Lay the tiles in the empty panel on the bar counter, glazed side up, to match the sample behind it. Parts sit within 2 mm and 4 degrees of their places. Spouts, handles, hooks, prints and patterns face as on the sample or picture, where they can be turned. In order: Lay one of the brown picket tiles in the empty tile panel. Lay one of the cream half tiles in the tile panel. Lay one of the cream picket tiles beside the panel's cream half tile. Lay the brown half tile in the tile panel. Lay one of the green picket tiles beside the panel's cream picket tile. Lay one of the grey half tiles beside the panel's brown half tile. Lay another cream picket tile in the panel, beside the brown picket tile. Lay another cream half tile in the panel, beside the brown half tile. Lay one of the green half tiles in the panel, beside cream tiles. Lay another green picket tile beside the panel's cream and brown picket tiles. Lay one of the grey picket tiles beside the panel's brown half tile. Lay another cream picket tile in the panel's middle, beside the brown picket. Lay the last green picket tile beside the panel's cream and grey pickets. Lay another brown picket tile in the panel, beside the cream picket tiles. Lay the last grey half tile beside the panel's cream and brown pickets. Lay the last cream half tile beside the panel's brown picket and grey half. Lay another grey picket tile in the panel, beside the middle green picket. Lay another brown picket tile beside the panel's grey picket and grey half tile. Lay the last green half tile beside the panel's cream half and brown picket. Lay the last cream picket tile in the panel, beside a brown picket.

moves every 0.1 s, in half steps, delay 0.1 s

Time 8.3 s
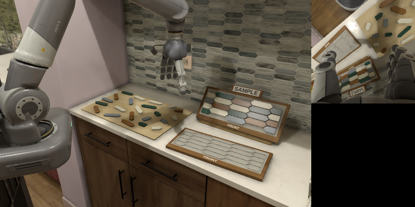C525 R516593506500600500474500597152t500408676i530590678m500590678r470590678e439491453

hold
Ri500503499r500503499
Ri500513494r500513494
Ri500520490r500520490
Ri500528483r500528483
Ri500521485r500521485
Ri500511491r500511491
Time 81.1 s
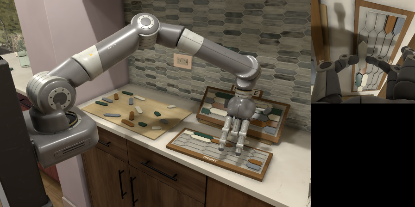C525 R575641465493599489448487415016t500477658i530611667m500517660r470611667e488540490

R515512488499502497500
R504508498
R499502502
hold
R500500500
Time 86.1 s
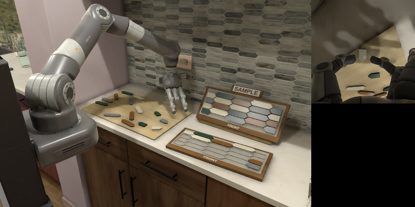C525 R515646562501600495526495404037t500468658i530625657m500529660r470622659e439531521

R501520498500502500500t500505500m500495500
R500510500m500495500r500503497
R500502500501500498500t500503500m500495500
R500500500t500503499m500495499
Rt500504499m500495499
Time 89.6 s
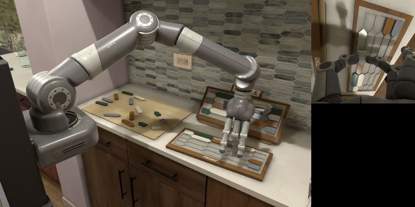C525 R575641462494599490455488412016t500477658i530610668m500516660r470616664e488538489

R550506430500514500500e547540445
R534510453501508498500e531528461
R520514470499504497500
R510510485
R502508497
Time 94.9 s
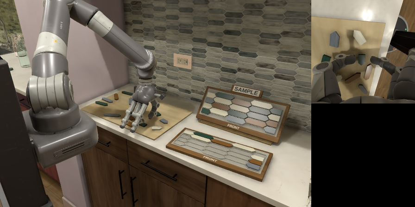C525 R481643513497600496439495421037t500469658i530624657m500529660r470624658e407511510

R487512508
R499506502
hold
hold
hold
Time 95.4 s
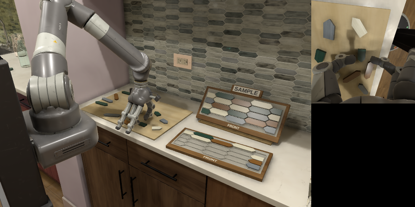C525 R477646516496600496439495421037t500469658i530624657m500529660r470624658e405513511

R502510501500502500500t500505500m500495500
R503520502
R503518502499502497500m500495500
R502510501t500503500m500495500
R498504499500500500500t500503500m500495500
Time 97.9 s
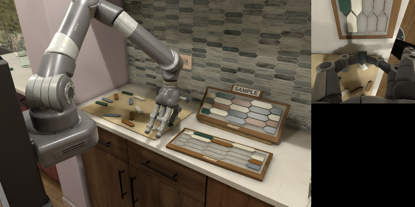C525 R511641497495600494440492420016t500477658i530616665m500517660r470611668e434515511

R607500437500498500500
R608500436498498499500
R607500437498498499500
R607500437498498499500
R608500436498498499500
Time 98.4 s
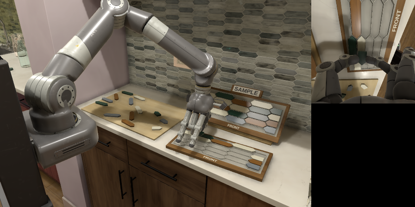C525 R541641479494600493442491419016t500477658i530616665m500517660r470611668e462523505

R608500436500498500500
R608498436500498500500
R607500437498498499500
R605500441498498499500
R593502447
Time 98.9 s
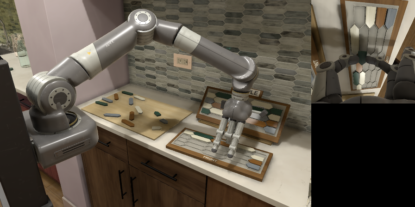C525 R572641461492599491444488418016t500477658i530616665m500517660r470611668e487537490

R578506456499498497500
R555512469
R534514482
R517512492
R506506499
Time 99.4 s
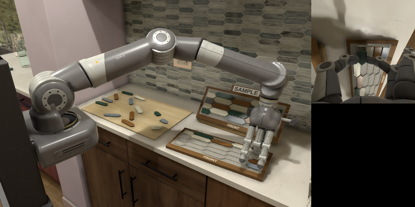C525 R590643450492599490445487418016t500477658i530616665m500517660r470611668e501550474

hold
R499502502
hold
hold
hold
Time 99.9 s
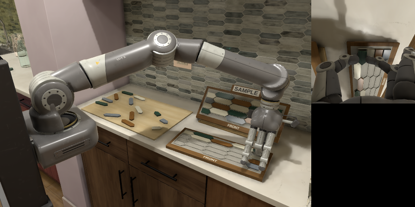C525 R591644450493599490444488418016t500477658i530616665m500517660r470611668e502551474

R499504502
R499510502
R500514500
R500510500
R500506500
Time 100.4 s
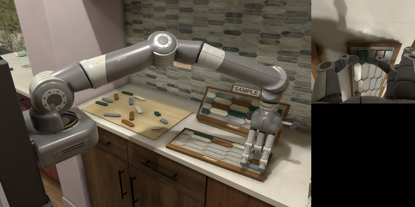C525 R591647450493599490445488418016t500477658i530616665m500517660r470611668e502552474

R500504500
hold
R500500500
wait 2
Rt500501499m500498499r500503498
Rt500501500m500499500r500501500
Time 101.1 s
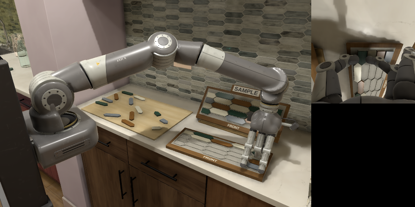C525 R591647450493599490445488418016t500477658i530616665m500517660r470611668e502552474

Rt500498500m500502500
Rt500497500m500503500
Rt500495500m500506500r500500501
Rt500491500i500505496m500511500r500507495
Rt500494500i500507494r500510492
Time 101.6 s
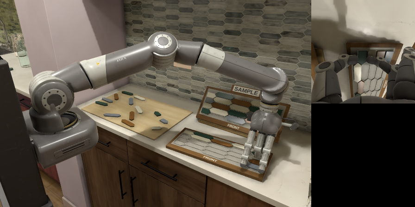C525 R591647450493599490445488418022t500475658i530616665m500520660r470612668e502552474

Rr500507494
Ri500505496r500505495
Ri500505496r500505496
Rr500508493
Rr500509492
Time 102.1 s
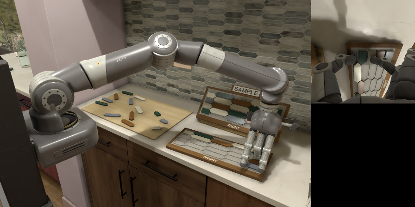C525 R591647450493599490445488418037t500469658i530623659m500529660r470617663e502552474

R500498500i500502498r500505496
R500496500r500504496
R498490503r500501498
R494484506r500501499
R479480517
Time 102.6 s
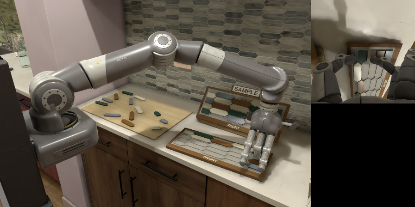C525 R591646450493599490445488418037t500468658i530623659m500529660r470624657e502552474

R459478535e469466546
R442476557e452458564
R426484573e438452571
R415492580500500500500e429452573
R411496585e424458569
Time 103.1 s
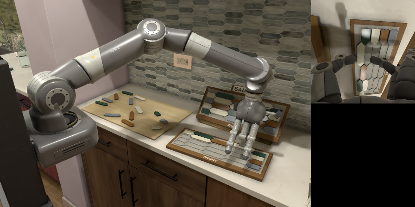C525 R579641462494599490445489418037t500468658i530623659m500529660r470625657e491541488

R412498588e424464562
R412500591501500503500e423470557
R414500589502500501500
R414500589
R414500589
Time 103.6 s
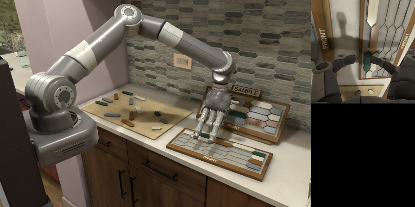C525 R554641487495600492444490418037t500468658i530623659m500529660r470625657e469531505

R414500592
R416500593502500501500
R417500591
R418500589
R417500591
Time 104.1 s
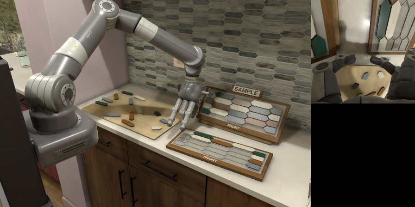C525 R530641512495600492444491418037t500468658i530623659m500529660r470625657e446526515

R419500592502500501500
R420498593
R420500593e430510518
R419500595501500498500
R421500596
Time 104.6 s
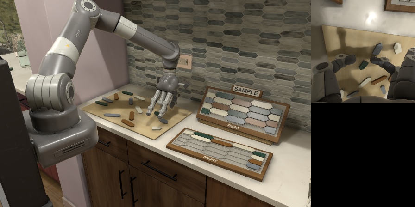C525 R507640538495600493444491418037t500468658i530623659m500529660r470625657e426526520

R422500594502500501500
R422500594
R422500597503500499500
R422500597
R425500597
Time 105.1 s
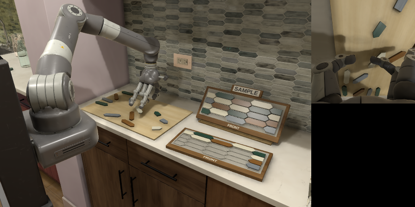C525 R485640565496600494443493418037t500468658i530623659m500529660r470625657e410531524

R427500598
R425500597503500499500
R424500598
R426500599
R436506592
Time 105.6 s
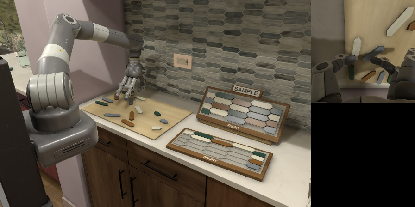C525 R463640593497600494443493418037t500468658i530623659m500529660r470625657e403541527

R446518577504500501500
R459524557
R475520536
R489514519
R498508506
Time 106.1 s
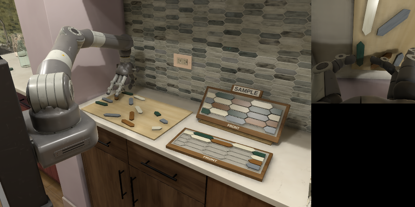C525 R449645612497600495443494418037t500468658i530623659m500529660r470625657e405553531

hold
hold
hold
hold
hold
R503512502498502499500t500505500i500502498m500496500
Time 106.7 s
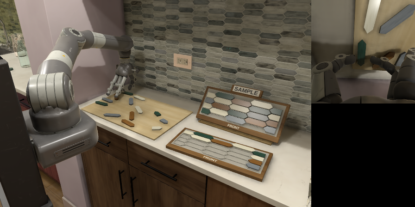C525 R449646613497600496443495418037t500468658i530623659m500529660r470625657e405554531

R505522503498504499500m500495500
R503520502t500505500m500495500
R502510501t500504500m500495500
Rm500495500
Rt500503500m500495500
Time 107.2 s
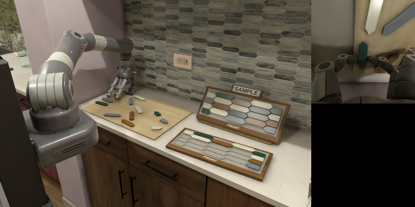C525 R450649613497600495442494419026t500474658i530622659m500523660r470625657e407557532

R500500500t500503499m500495500
Rt500504499m500495500
Rt500504500m500495500
Rt500504500m500495500
Rt500500499i500502498m500497498r500498501
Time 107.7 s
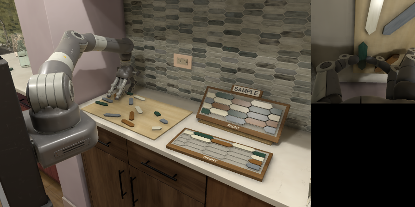C525 R450650613497600495442495419016t500477658i530622659m500517661r470625657e407557532

Rt500500498i500499501r500494505
R500500500i500497502m500497497r500493506
R501494498t500501499i500497502r500494505
R503486495502498501500i500497502r500493506
R505480489502496501500t500503499i500494504m500497499r500493505e489486498
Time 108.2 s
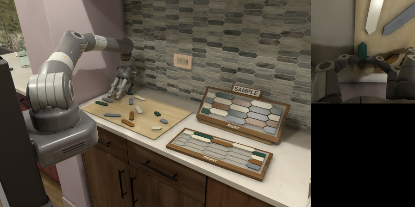C525 R450649613497600495442495419016t500476658i530619662m500516660r470618662e407557532

R515476474500488500500i500493505
R527472456498476499500r500498501
R545474434497464501500r500499501
R554478416499456502500
R563484403499450502500
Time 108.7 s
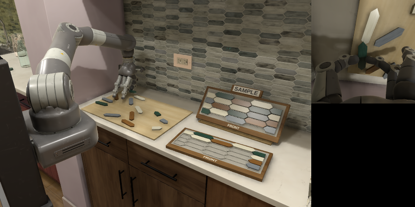C525 R456643603498600495458494410016t500477658i530612667m500517660r470612667e403547529

R565490397497446501500
R570494396497444498500
R570498396497444498500r500501499
R570498396497444501500
R572498394497444501500
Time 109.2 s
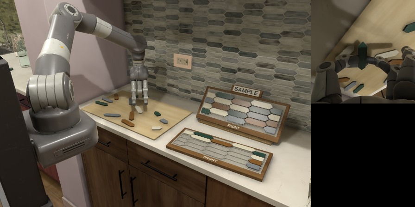C525 R475641575501600494509494401016t500477658i530611667m500517660r470611668e408527521

R572500394498444499500r500499500
R572500397497444498500
R572498397497444498500e551460467
R574498398498444499500
R574498398498444499500
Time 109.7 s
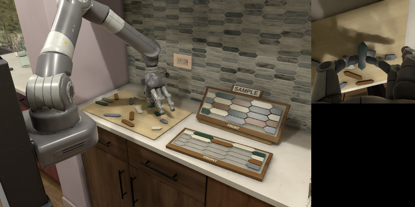C525 R495641546505600494560492420016t500477658i530611667m500517660r470610668e422513512

R574500398498444499500
R574500401498444499500
R576500402498444499500
R579498401498442499500
R580498402499442497500
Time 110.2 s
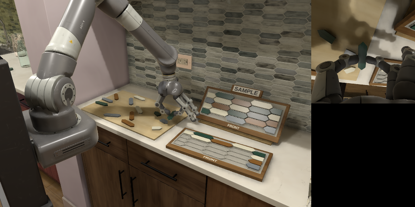C525 R516641518508600497593491463016t500477658i530611667m500517660r470610668e443503498

R581498405501444498500
R579500408501444498500
R580500409499444497500
R584498412499444497500
R583498413500446500500
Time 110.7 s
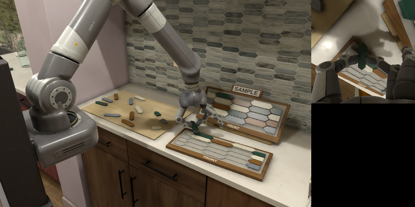C525 R536641494510599502599490513016t500477658i530611667m500517660r470610668e464501478

R584500414501446498500e565520433
R587500414501444498500
R590500416501442498500
R585502424501446498500
R574504437501454498500
